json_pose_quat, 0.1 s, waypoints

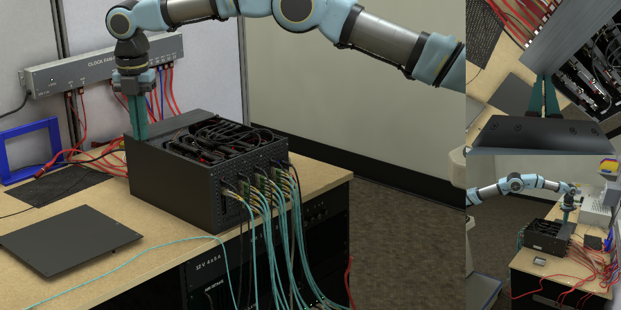R 489 -779 159, 0 0 -100, -58 82 0, 4. Camera 1373 496 720, -62 -69 -37, -73 68 -6
{"arm": {"position": [0.489, -0.779, 0.159], "rotation": [0.001, 0.303, -0.953, -0.002], "gripper": 0.004}}

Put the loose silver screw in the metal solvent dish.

{"arm": {"position": [0.486, -0.779, 0.161], "rotation": [0.002, 0.539, -0.842, -0.002], "gripper": 0.000}}
